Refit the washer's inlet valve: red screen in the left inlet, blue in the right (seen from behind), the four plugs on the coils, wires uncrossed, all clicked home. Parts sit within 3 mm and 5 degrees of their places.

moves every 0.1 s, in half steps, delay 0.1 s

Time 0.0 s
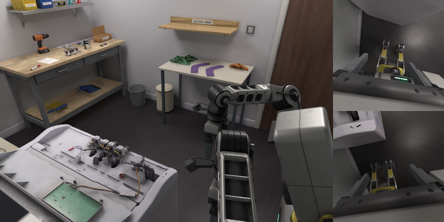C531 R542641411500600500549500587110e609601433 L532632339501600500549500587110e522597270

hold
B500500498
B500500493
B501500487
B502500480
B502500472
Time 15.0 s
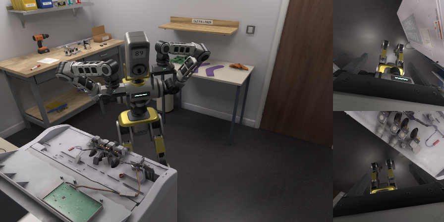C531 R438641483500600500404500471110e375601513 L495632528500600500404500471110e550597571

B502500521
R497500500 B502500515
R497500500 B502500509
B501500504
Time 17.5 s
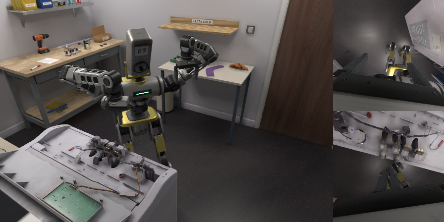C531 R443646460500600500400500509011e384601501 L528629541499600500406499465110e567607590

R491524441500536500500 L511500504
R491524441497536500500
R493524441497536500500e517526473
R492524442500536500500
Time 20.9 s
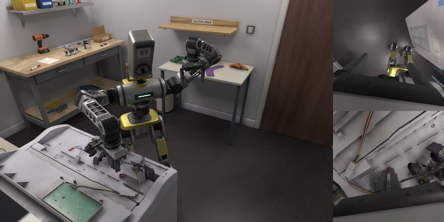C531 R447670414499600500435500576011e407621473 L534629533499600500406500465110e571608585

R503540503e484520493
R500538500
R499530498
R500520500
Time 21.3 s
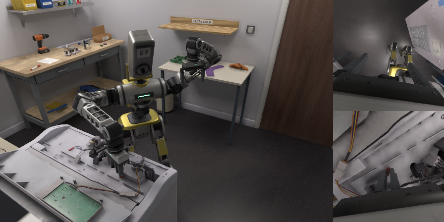C531 R448677415500600500435500576011e404624472 L534629533499600500406500465110e571608585

hold
hold
R500502500500500500489
hold
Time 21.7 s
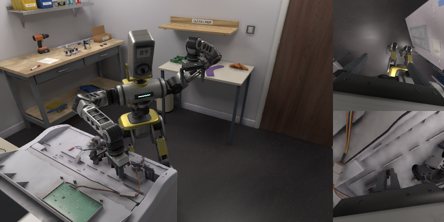C531 R448680415500600500435500576011e403625472 L534629533499600500406500465110e571608585

hold
hold
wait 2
R500500500
R500484500
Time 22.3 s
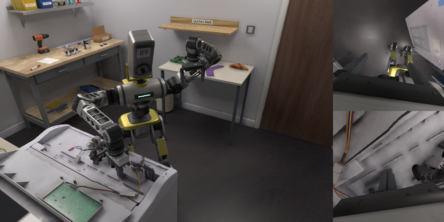C531 R448680415500600500435500576000e403625472 L534629533499600500406500465110e571608585

R500466500497498503500
R500454500489496509500
R500456500480496516500
R500458500474496521500
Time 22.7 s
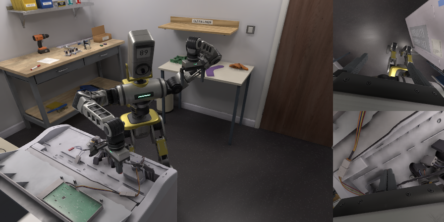C531 R448673415495600495434501575000e404622473 L534629533499600500406500465110e571608585

R500460500475496523500
R500466500478496520500e504480512
R502474499481496515500e501488507
R500486500489498509500
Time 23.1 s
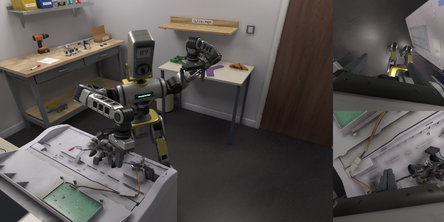C531 R448665415481595477431504572000e405615476 L534629533499600500406500465110e571608585

hold
hold
hold
hold
R499494514494498505500
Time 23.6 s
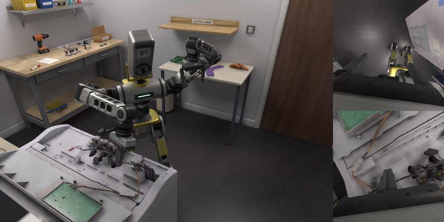C531 R448664415479594474430504572000e405614477 L534629533499600500406500465110e571608585

R497486528486496511500
R497478544478496518500
R497476551475496523500
R500478557473494524500
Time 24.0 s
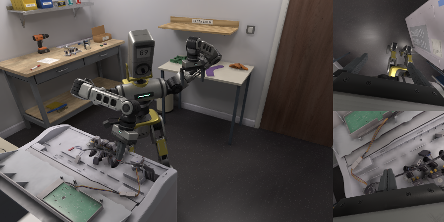C531 R448661422471588462428506569000e403610480 L534629533499600500406500465110e571608585

R499484560473494524500
R501488561472494523500
R502492560472494523500
R503494562473496524500
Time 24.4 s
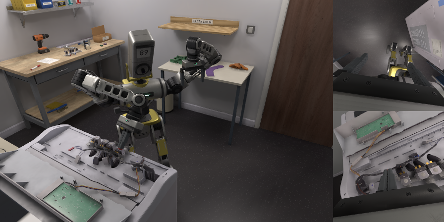C531 R448657435459572444424507564000e403602486 L534629533499600500406500465110e571608585

R503494562473496524500
R505494563473494524500e545472536
R505494563475494523500e552474535
R507498559475496523500e561482531
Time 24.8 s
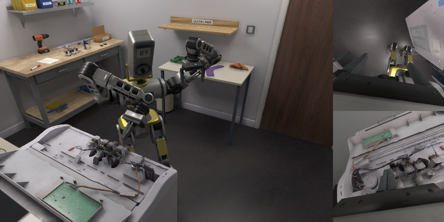C531 R449656448451550429420506560000e411596493 L534629533499600500406500465110e571608585

R511506555472496523500
R515516550473494524500
R519524546473494524500e595510531
R519532539475496523500e603522532
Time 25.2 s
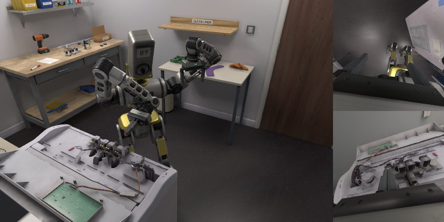C531 R451658459447526419417503555000e425594499 L534629533500600500406500465110e571608585

R517534530474496521500
R507530512478496518500
R499524496483496514500
R497512493
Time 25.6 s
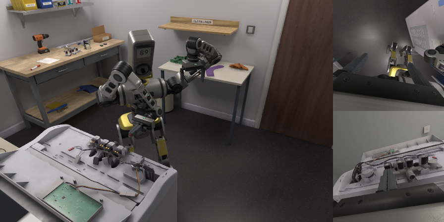C531 R454664464448503415415501552000e445600504 L534629533499600500406500465110e571608585

hold
R500500500500500500500
hold
hold
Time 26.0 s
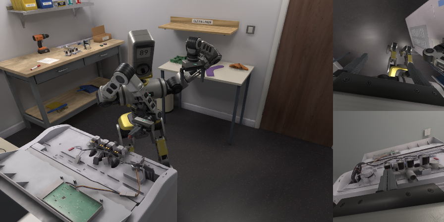C531 R453665464448500415415501552000e448602504 L534629533499600500406500465110e571608585

hold
R500504500 L500504500
R500518500e500518500 L500518500e500518500
R500536500e501534502 L500536500e500536500
R500546500e501546502 L500546500e500546500
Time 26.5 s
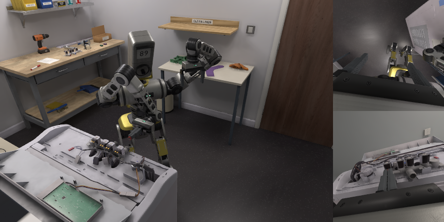C531 R453668464448500415415501552000e448603504 L534632533500600500406500465110e571609585

R500546500e502546499 L500548500e500546500
R500544500e500544500 L500542500e500544500
R500530500e494534502 L500530500e497534500
R500512500
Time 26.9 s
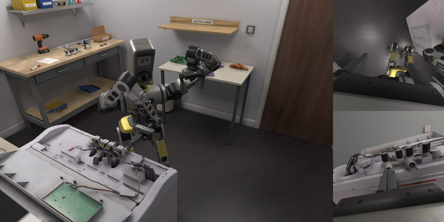C531 R453678463448500415415500552000e449613504 L534641533499600500406500465110e571619585

hold
L500500500
hold
hold
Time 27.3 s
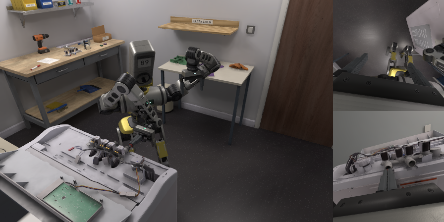C531 R453678464448500415415500552000e448615504 L534642533499600500406500465110e571621585

R495500491501500502500
R491500482
R489500480
R492500483
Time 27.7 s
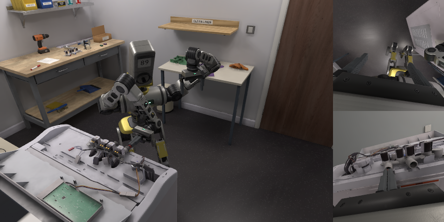C531 R452678461448500415415500552000e447615503 L534642533499600500406500465110e571621585

R493500485
R491500486
R494500489
hold
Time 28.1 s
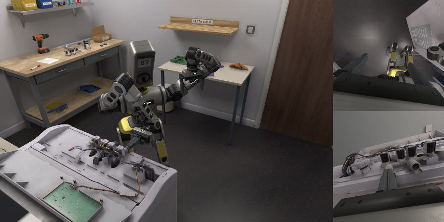C531 R450678458448500415415500552000e446615502 L534642533499600500406500465110e571621585

hold
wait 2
R500502500500500500512
hold
hold
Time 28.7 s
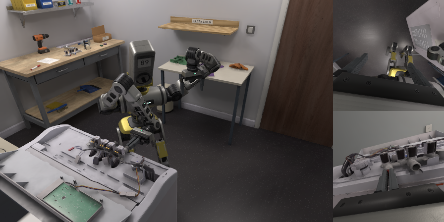C531 R450678458448500415415500552012e445615502 L534642533499600500406500465110e571621585

hold
R501500502
R504500505
R505500506
hold
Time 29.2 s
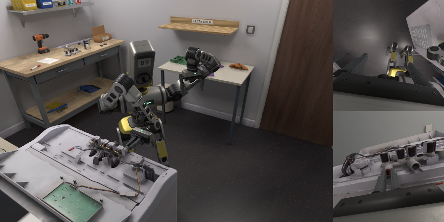C531 R451678459448500415415500552012e446615502 L534642533499600500406500465110e571621585

hold
R500500500500500500488
hold
hold
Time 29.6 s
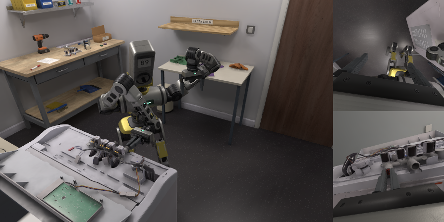C531 R451678459448500415415500552000e446615502 L534642533499600500406500465110e571621585

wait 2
R496500495
R494500489
R491500486
R489500483
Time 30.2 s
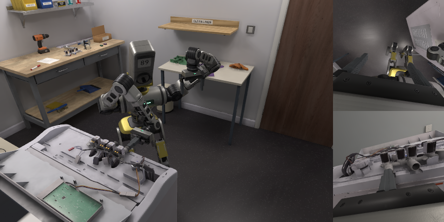C531 R451678458448500415415500552000e446615502 L534642533499600500406500465110e571621585

R487500477
R484500474
R484500474
hold
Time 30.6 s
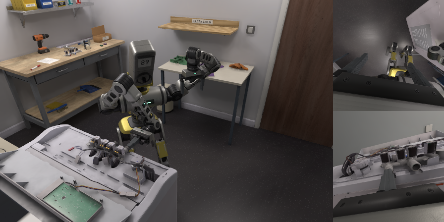C531 R451678458448500414414499552000e445615502 L535642533499600500406499465110e571621585

hold
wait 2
R495500491
R505500509
R512492521509500495500
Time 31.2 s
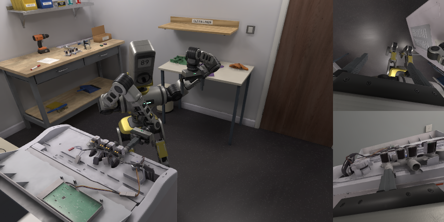C531 R451678458448500415415500552000e445615502 L534642533499600500406500465110e571621585

R514480527519496492500
R503472516527496489500
R493468503531496488500
R482466494534494485500
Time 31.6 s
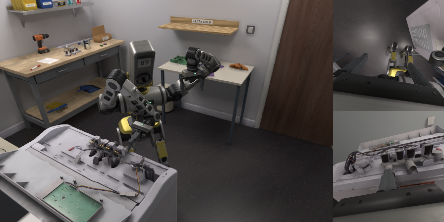C531 R452674462450516415414497550000e438609503 L534642533499600500406500465110e571621585

R474464490536494484500
R470466488534496485500
R472468487534496485500
R470470485534494485500
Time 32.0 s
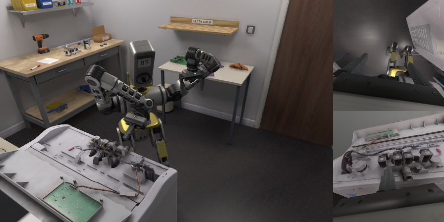C531 R447667460457543421411495546000e414603502 L534642533499600500406500465110e571621585

R466474484534494485500e391522486
R461482480534496485500e397538475
R458488477534496485500e406544479
R454494475534494485500
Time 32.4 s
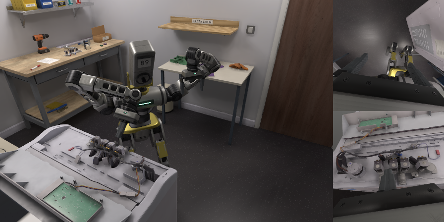C531 R439662456466567434409494540000e390607499 L534642533499600500406499465110e571621585

R451496475536494487500
R450500473536496487500
R452500472534496485500
R450500473534494485500
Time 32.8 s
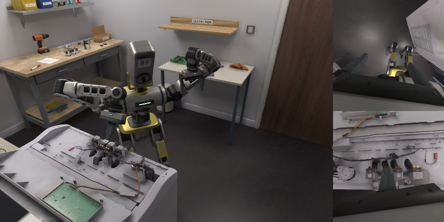C531 R429661451477585453407494535000e374617497 L534642533499600500406499465110e571621585

R450500473534494485500
R450500473534496485500
R453504474534496488500e483522495
R459518472534494488500
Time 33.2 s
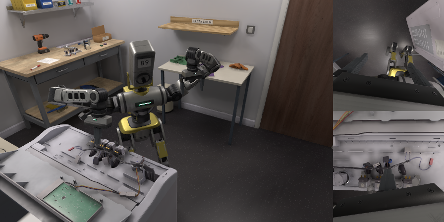C531 R418661445489596475405497531000e365625495 L534642533499600500406500465110e571621585

R466530471533494486500
R474540475527496489500
R484542480519498492500
R493526488512498496500
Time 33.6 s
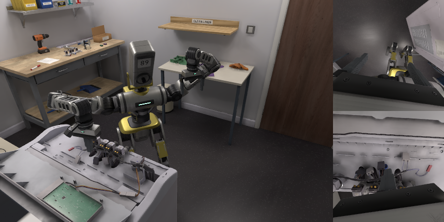C531 R412668440498600497404499526000e364631492 L534642533499600500406500465110e571621585

hold
R500500500
hold
hold
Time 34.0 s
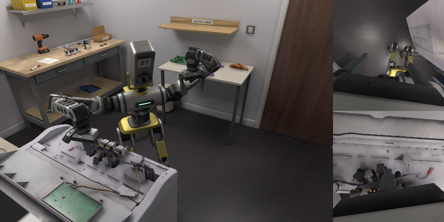C531 R411670439500600501403499526000e365632490 L534642533499600500406500465110e571621585

hold
R502510506499508498500
R503520510499516498500
R502532509498514501500
R504536505498508501500
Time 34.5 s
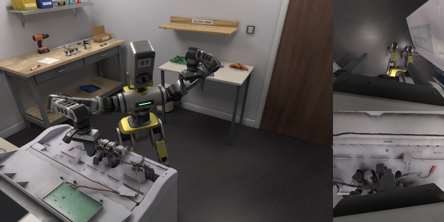C531 R411672440500600500405500531000e363633491 L534642533499600500406500465110e571621585

R511528501
R519512498
R519508498
R512510498
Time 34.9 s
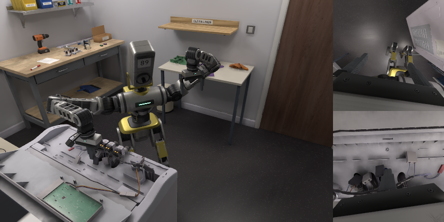C531 R414678440500600499406500534000e363635490 L534642533499600500406500465110e571621585

R504508499
Re501494502
R503506503
R503506507
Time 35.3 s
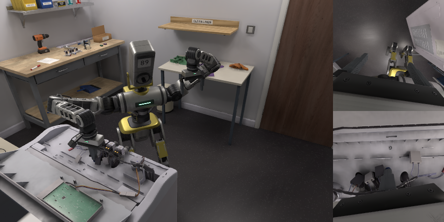C531 R415678440500600499406500535000e364634490 L534642533499600500406500465110e571621585

R505508509
R505510509
R502508506
hold
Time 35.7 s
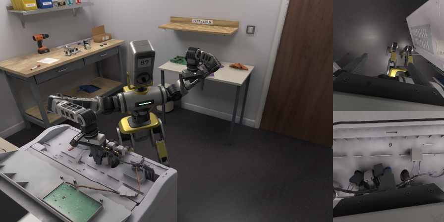C531 R416679442500600499406500534000e363634490 L534642533499600500406500465110e571621585

R499498498
R497490497500500500511
R497486493
R494486489
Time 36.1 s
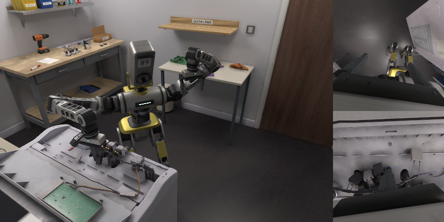C531 R416678442500600500406500535011e363634490 L534642532499600500406500465110e571621585

R495492491
hold
hold
hold
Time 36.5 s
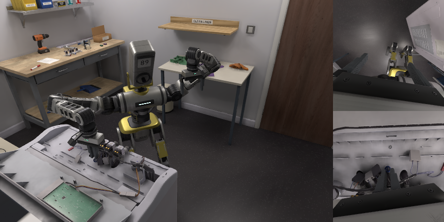C531 R415677440500600499406500534011e364633490 L534642533499600500406500465110e571621585

hold
hold
hold
hold
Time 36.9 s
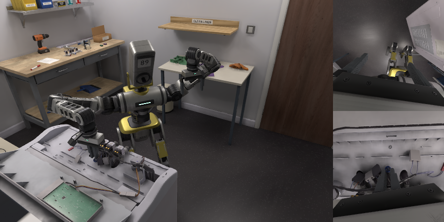C531 R415677440500600499406500534011e364633490 L534642533499600500406500465110e571621585

hold
hold
hold
hold
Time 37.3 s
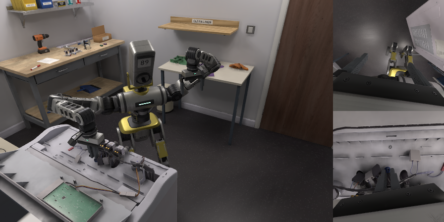C531 R415677440500600499406500534011e364633490 L534642533499600500406500465110e571621585

hold
hold
hold
R500502497500492500500
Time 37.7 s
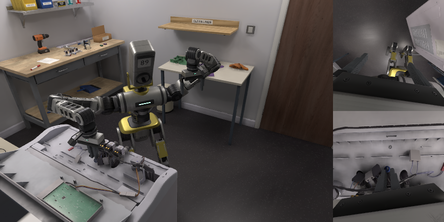C531 R415677440500600499406500535011e364633490 L534642533499600500406500465110e571621585

R500504497502482499500
R501504494502474499500
R501506494500470500500
R502506496500474500500
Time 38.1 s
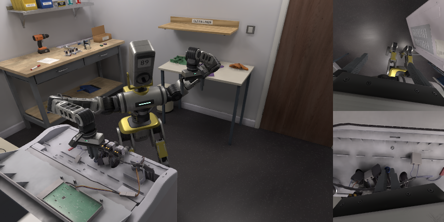C531 R415677440500600500403500524011e364634489 L534642533499600500406500465110e571621585

R502506499500480500500
R500508497500488500500
R502510499
R500506500
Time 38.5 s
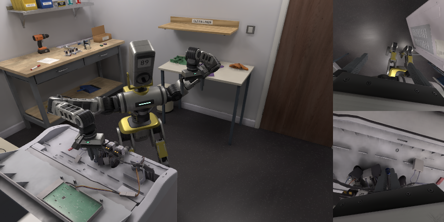C531 R416678439500600500400500509011e364635488 L534642533499600500406500465110e571621585

hold
R497506503
R498506507
R498508510
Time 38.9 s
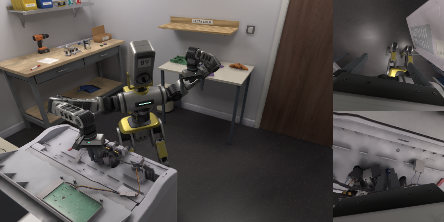C531 R416679439501600500400501508011e364635489 L534642533499600500406500465110e571621585

R496508508
R497508505
hold
hold
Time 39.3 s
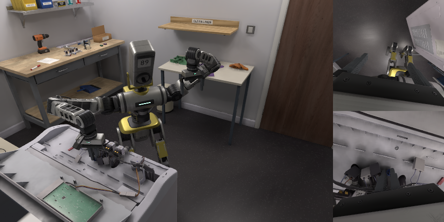C531 R415680441500600500400500508011e363636489 L534642533499600500406500465110e571621585

R500502500500500500489
hold
hold
R499504498
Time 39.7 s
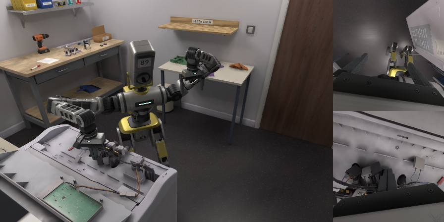C531 R416680441500600500400500508001e363636489 L534642533499600500406500465110e571621585

hold
hold
R499502498
R496496498e501492504
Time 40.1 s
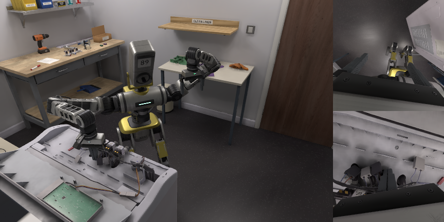C531 R415680441500600500400500508000e363636489 L534642533499600500406500465110e571621585

R490490498
R485486497500500500500
R479486496
R485470497
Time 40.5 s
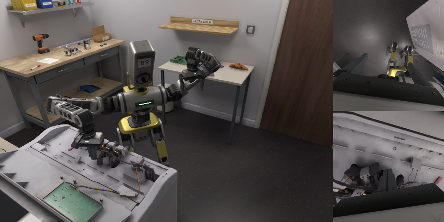C531 R414678441500600500400500508000e362635490 L534642533499600500406500465110e571621585

R493448498
R500436500
R500440500
R500462500
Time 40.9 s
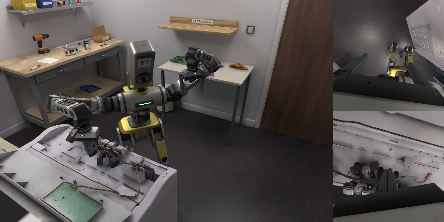C531 R411669440500600500400500508000e364633491 L534642533499600500406500465110e571621585

hold
hold
hold
hold
R505496506490502503500
